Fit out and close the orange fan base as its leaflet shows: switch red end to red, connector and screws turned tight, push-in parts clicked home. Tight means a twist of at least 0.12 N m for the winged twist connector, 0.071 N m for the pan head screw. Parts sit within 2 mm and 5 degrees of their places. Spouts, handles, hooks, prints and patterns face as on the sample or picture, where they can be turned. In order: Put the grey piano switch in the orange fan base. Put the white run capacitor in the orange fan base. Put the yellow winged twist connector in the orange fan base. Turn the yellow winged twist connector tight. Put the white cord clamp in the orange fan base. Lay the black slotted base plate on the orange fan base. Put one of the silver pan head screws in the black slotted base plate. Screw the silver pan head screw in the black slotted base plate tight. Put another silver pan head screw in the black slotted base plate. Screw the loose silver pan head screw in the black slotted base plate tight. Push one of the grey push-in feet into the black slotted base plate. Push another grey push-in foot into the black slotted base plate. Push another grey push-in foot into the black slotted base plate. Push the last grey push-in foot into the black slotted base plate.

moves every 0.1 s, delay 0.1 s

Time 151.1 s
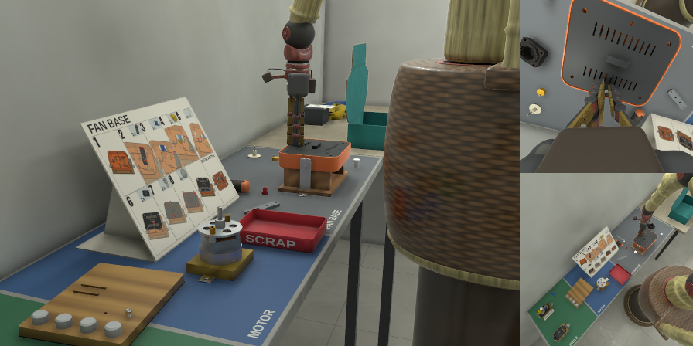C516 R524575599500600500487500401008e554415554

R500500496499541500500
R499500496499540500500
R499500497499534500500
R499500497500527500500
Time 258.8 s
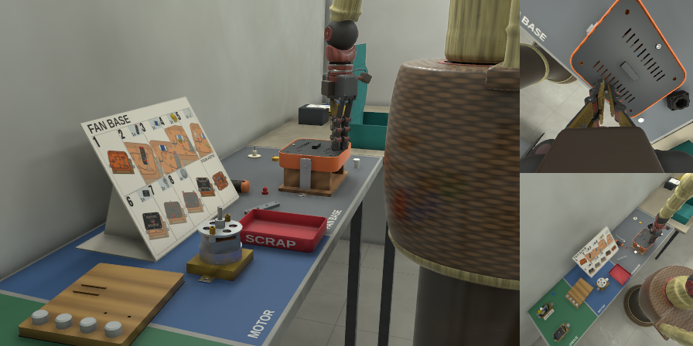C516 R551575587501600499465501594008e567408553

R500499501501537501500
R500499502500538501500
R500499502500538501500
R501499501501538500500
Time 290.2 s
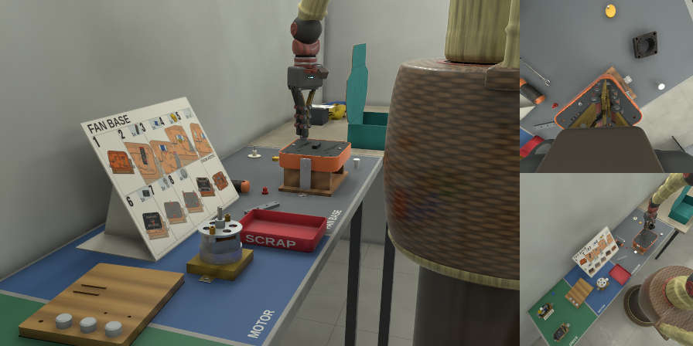C516 R531573616500600499584500554000e559419562

R500519498
R500522498
R500523498500500500500
hold
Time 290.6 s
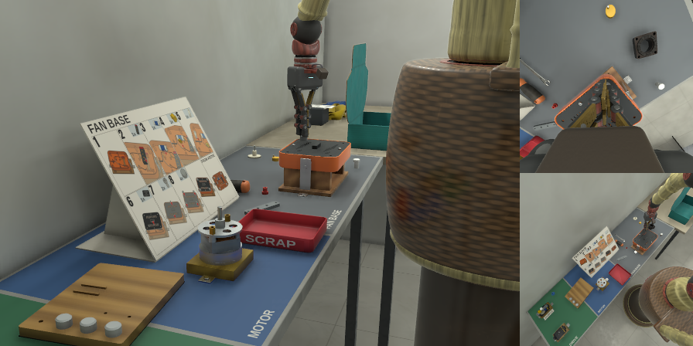C516 R531573616500600499584500554000e558420563

hold
R500519498500500500524
R500514498
R500505498
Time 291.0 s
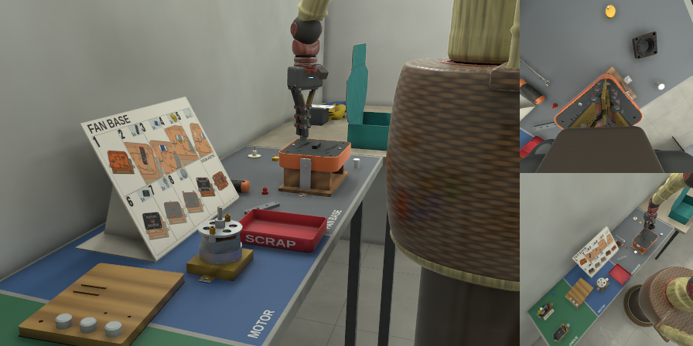C516 R531573616500600499585500553000e559420562

R500496498
R501491499
R501488498
hold
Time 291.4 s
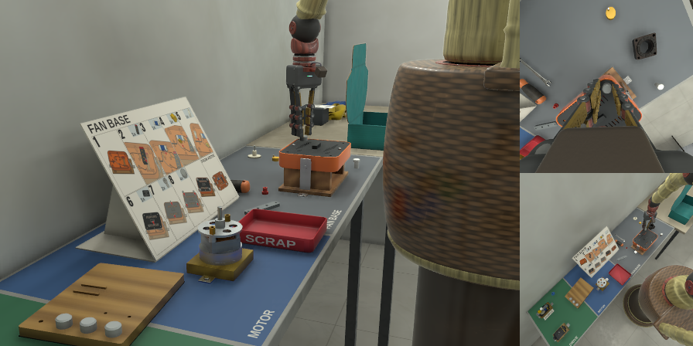C516 R530571617501600499584500554030e559417561

R502493496
R501497498
hold
hold
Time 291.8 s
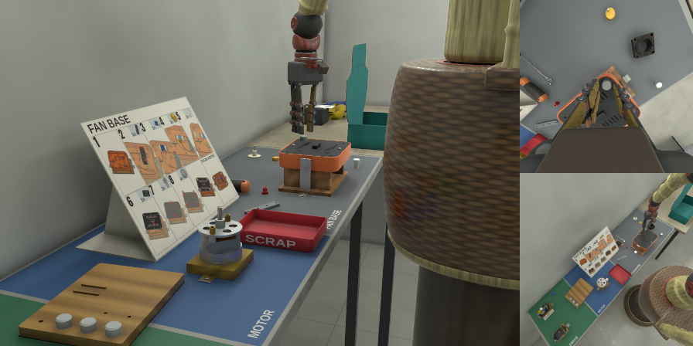C516 R531570616500600499584500554030e560416560

hold
hold
R500497499
hold
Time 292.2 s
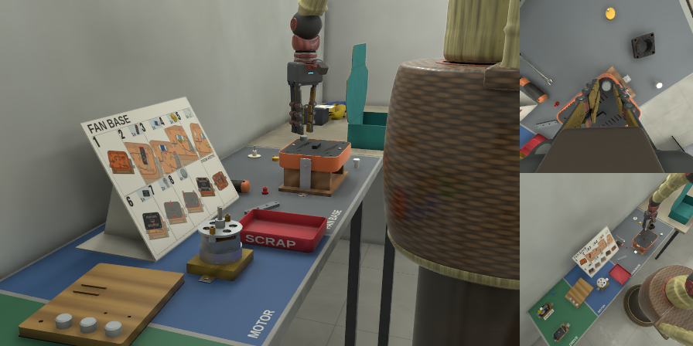C516 R531570616500600499584500554030e560416560

hold
R501499499
hold
R501496499
R500491498
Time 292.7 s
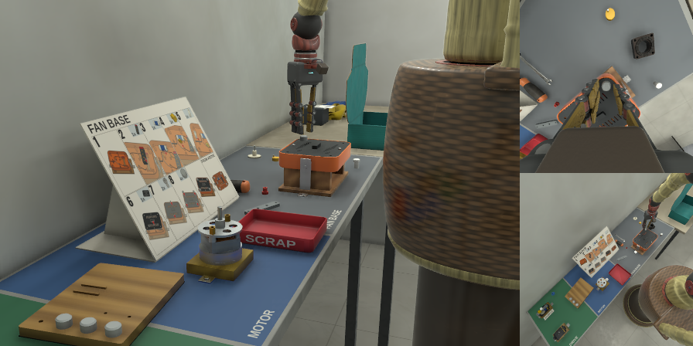C516 R531569617500600499584500554030e560416560

R500482498
R500473497
R495474487
R486484470
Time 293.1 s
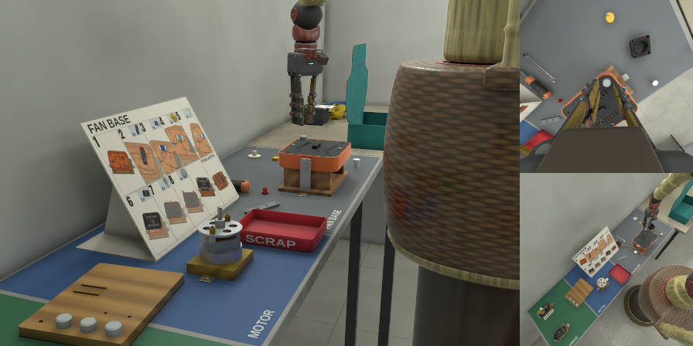C516 R530561615500600500585500553030e561409556

R479495455
R476498450
R475498449
R476499448
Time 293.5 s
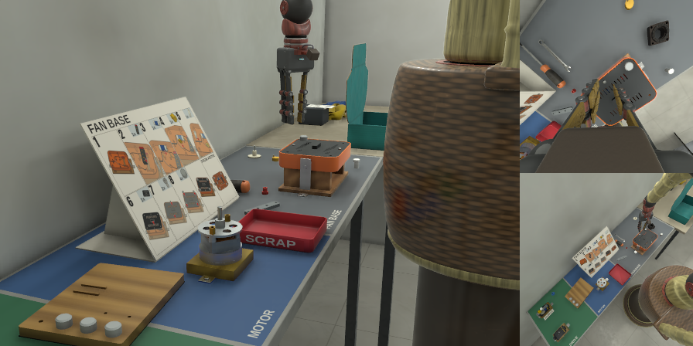C516 R520560595501600500584499553030e555403546

R476499448
R476499448
R476498449
R476498449
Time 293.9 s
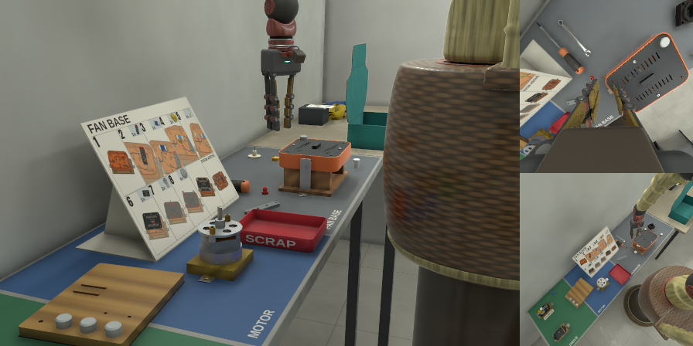C516 R511560574501600500584499553030e548400535

R476499448
R475499449
R476499449
R476498449
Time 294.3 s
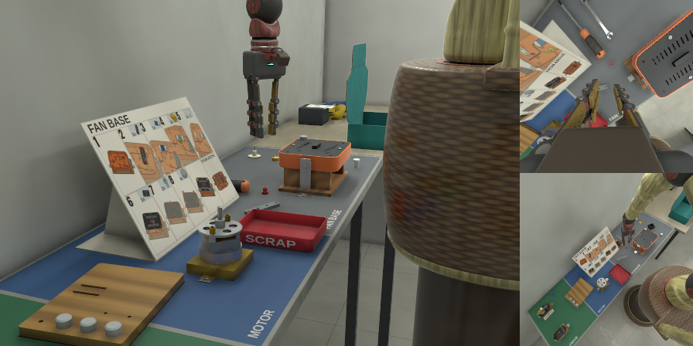C516 R501560552501600501584499554030e541398523

R476499448
R475498449
R475498449
R476498450
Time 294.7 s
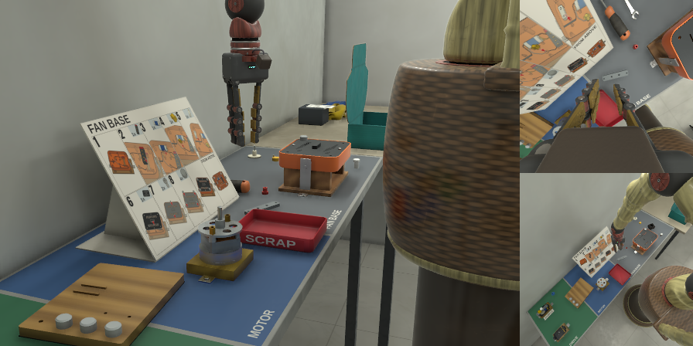C516 R490560530501600501584499554030e535397510

R476499450
R476499450
R475498450
R475498450
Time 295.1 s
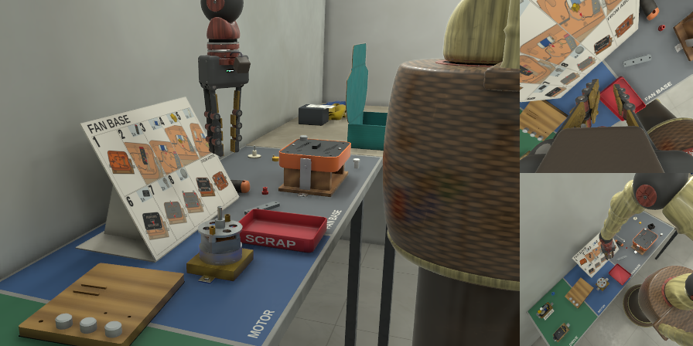C516 R481560509501600501584498554030e529398497

R476498449
R477499449
R475498450
R476498450
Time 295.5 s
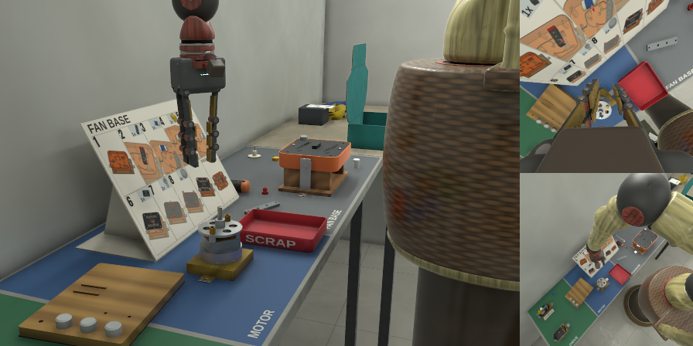C516 R471560487501600501584498554030e524400484

R475498450
R476498449
R476498450
R476498450
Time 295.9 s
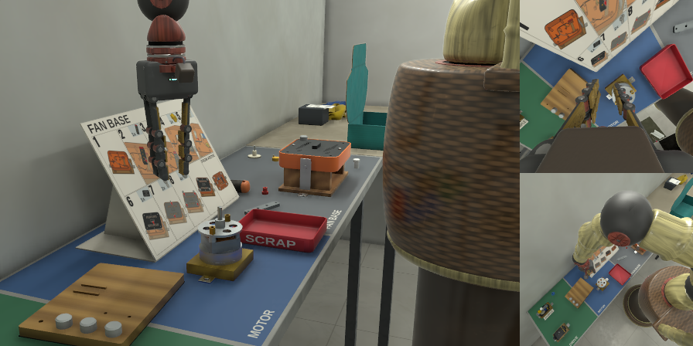C516 R460560466501600501584498554030e520404471

R476498450498500501500
R476498450
R476498450
R477498450
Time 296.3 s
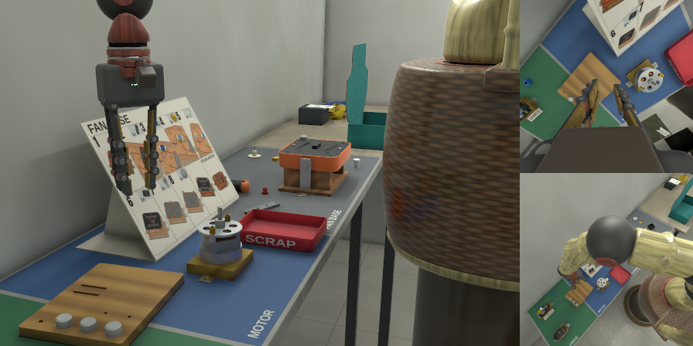C516 R450560444501600500584499553030e516410460

R477501450
R478507451
R480515456
R483522464
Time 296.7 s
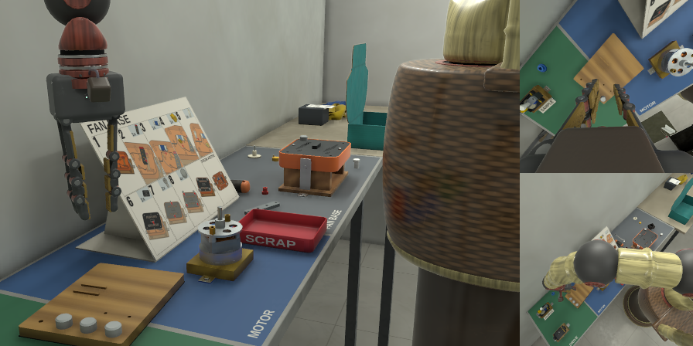C516 R441563423501600501584499554030e512420448

R487529472
R490535478
R493537483
R495535487
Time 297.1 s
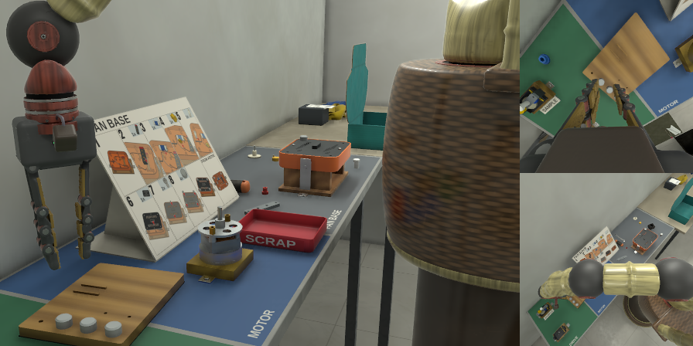C516 R436578413501600500585499553030e506435441

R496527491
R499518495
R500509498
hold
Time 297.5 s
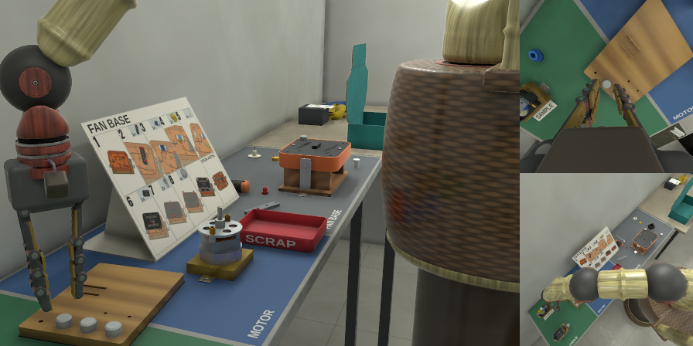C516 R434587409501600500584499554030e504444439

R501499500
hold
hold
hold
hold
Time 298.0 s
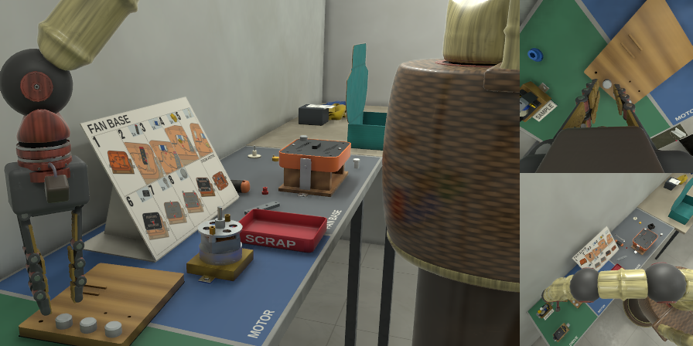C516 R434588409500600500584500554030e504444439

R502497502
hold
hold
R502498501
hold
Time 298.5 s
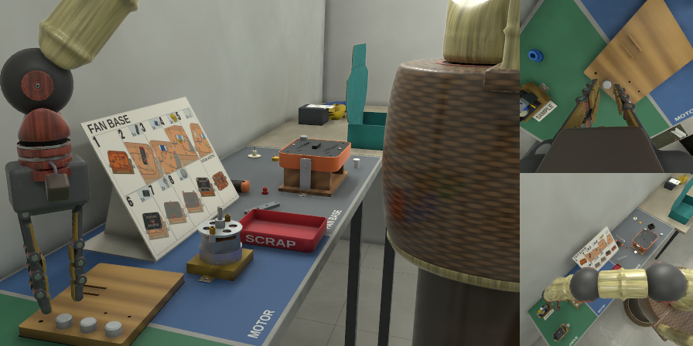C516 R434587410500600500584500554030e504444439

R502499500
R502502500
R503507500
R503511500
R502512500
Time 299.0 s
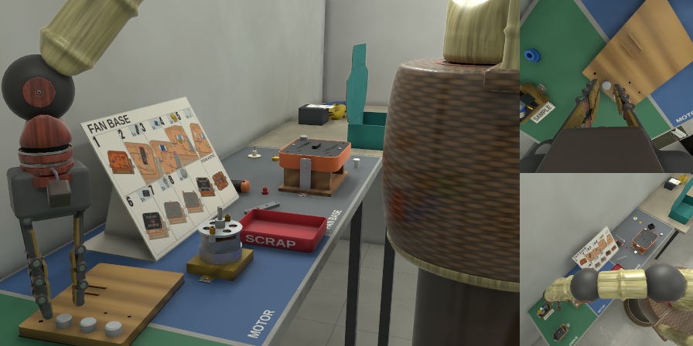C516 R435591409500600500584500554030e504447439

R502511500
R502509501
hold
hold
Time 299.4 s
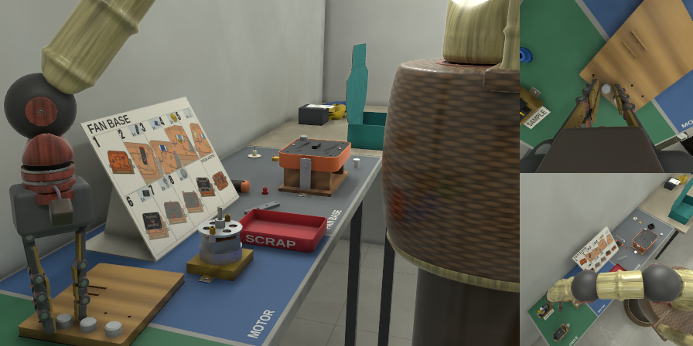C516 R435595410501600500584500554030e503450439

R501498500
hold
R501498500500500500485
hold
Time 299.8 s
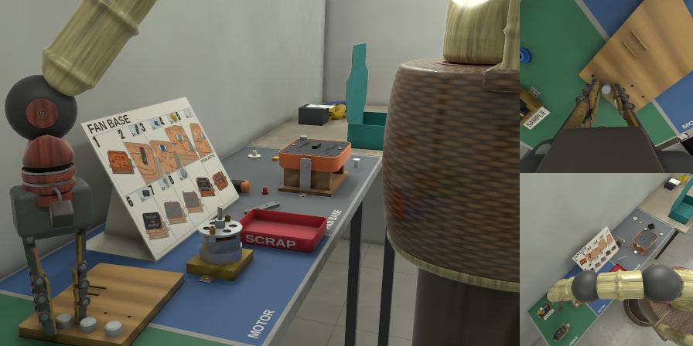C516 R435595409500600500584500554030e503450439

hold
R502498501
hold
hold
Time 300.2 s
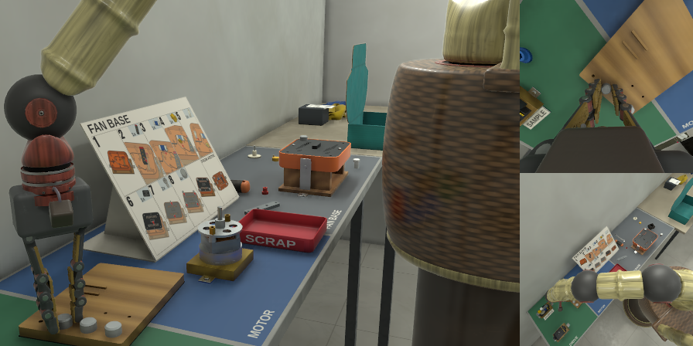C516 R435595409501600500584500554020e503450439

hold
R502498500500500501492
R502497500
R502493500
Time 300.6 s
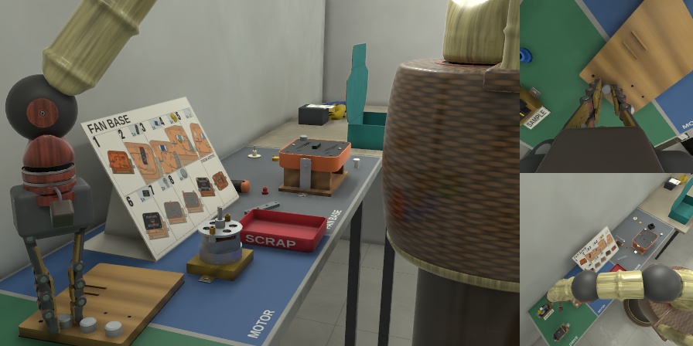C516 R435595409500600500584500554020e504450439

R501486501
R502475503
R504465507
R507456513
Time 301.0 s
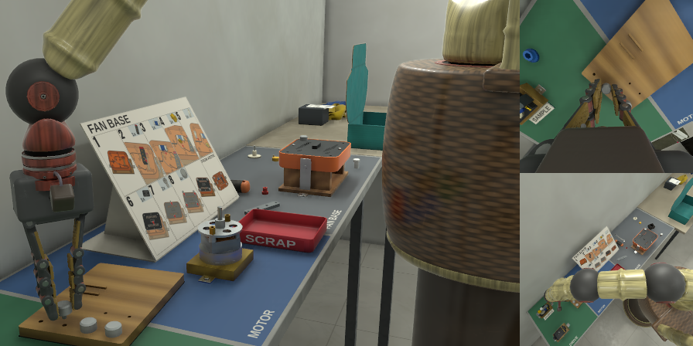C516 R435587411499600500584501554020e505442440

R509450518
R512450525
R516455532
R519466541
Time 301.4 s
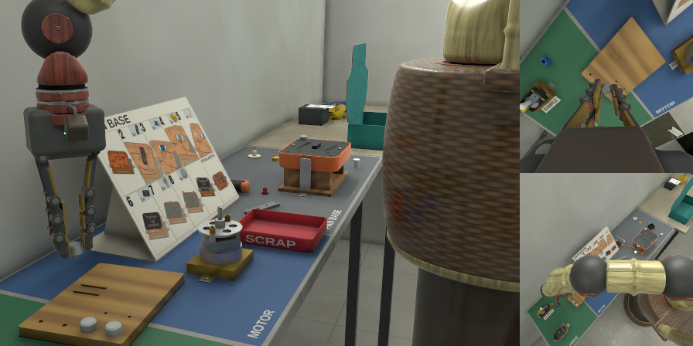C516 R439567421499600499585501553020e511422447

R521477548
R524489552
R524495553501500499500
R524499553
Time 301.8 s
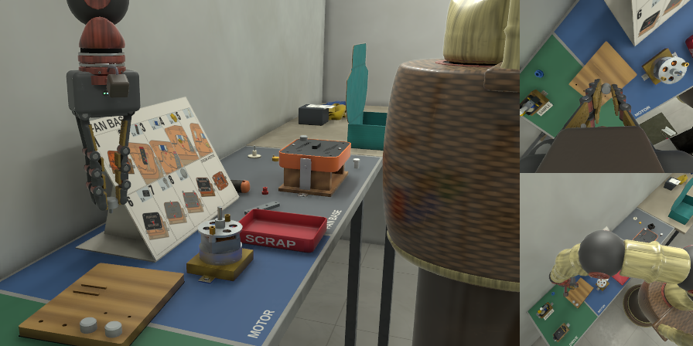C516 R448561442499600499585501553020e515411459

R524499553
R524498553
R525498553
R524498553
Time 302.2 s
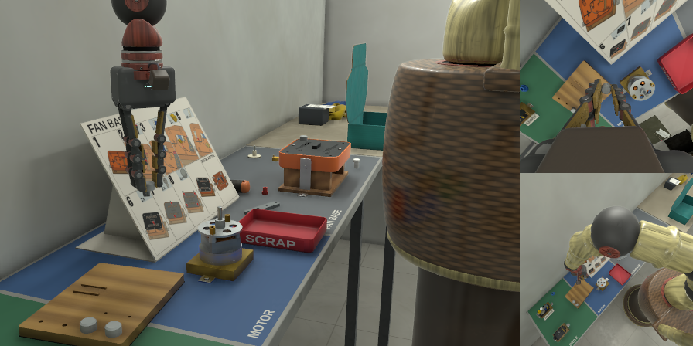C516 R457561464500600499584501553020e519406471

R525499553
R525498553
R526498552
R527498552
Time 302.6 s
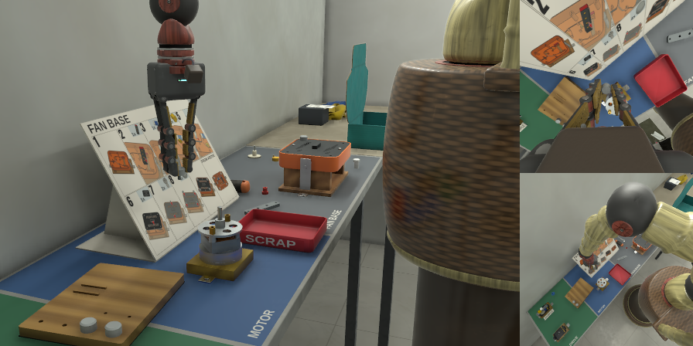C516 R467561487500600499584501554020e523402484

R528498551
R530499550
R530499550
R531499550
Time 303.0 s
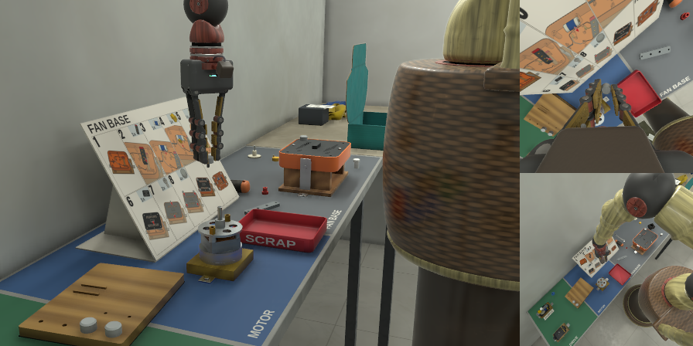C516 R478561508500600499584501554020e528400497

R532498549
R533498548
R535498547
R535499547
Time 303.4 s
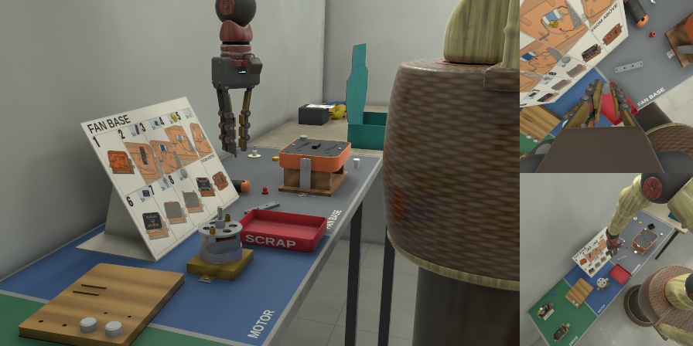C516 R491561528500600499584501553020e535398510

R536499547
R537499546
R538498545
R539498544
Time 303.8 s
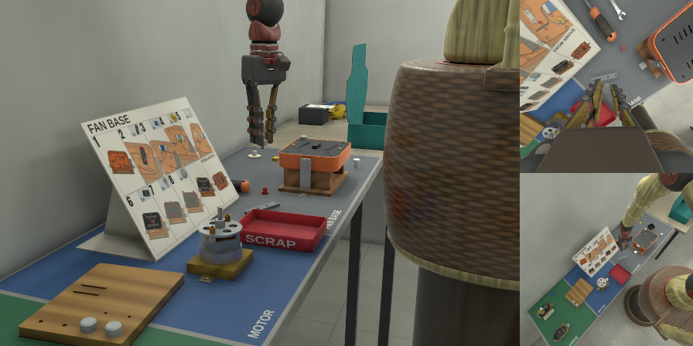C516 R506561548499600498584501554020e544397522

R540498543
R541499543
R541499543
R540499542
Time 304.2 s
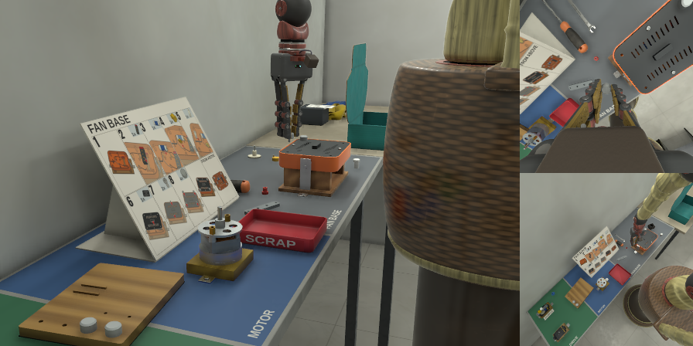C516 R523561566499600498584502554020e554397533

R539498542
R540498542
R540498542
R540499542
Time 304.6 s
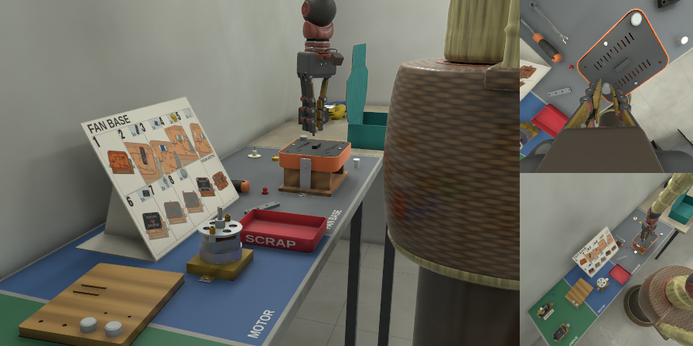C516 R539561584499600498584502553020e564399543

R539498543
R539499542
R537501538501501498500
R527508528
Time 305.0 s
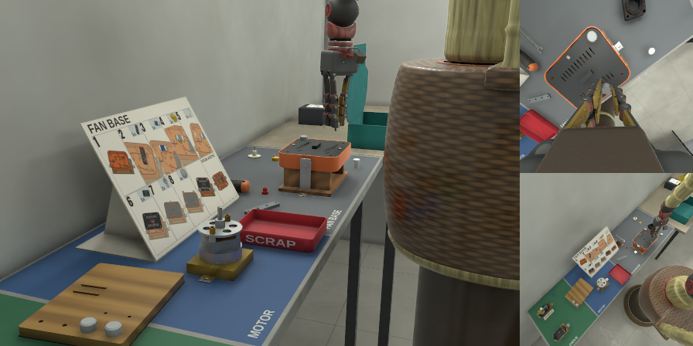C516 R555562602499600498585501553020e574402552

R515515517
R506517507
R501513501
R500505499
